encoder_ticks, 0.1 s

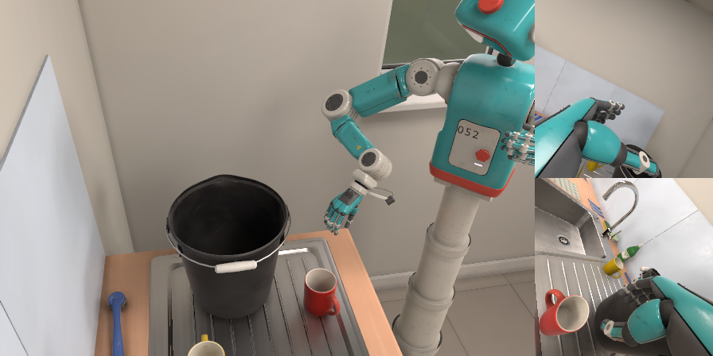R joints 21 58 -52 125 3 -74 79, 315 -184 1150, 17 -4 -98, 95 -25 17, 32, tips 10 10 82, 14 52 83, 3 52 83, -8 52 80, -19 53 72. L joints 54 54 -18 111 116 -45 56, 324 93 1520, -18 -98 -4, -96 19 -19, 63, tips 10 8 81, 14 -69 82, 3 -70 83, -8 -70 80, -19 -69 68. Torso joints 666. Camera 1089 144 1938, -65 -45 -62, -58 82 1
2286,2704,1452,3473,2086,1201,2949,32,10,10,82,14,52,83,3,52,83,-8,52,80,-19,53,72,2663,2663,1846,3315,3371,1536,2683,63,10,8,81,14,-69,82,3,-70,83,-8,-70,80,-19,-69,68,666

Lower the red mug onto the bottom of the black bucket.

2240,2683,1514,3475,2083,1198,2910,32,10,11,82,14,51,83,3,52,83,-8,52,80,-19,52,72,2656,2644,1868,3317,3347,1518,2701,63,10,8,81,14,-69,82,3,-70,83,-8,-70,80,-19,-69,68,642
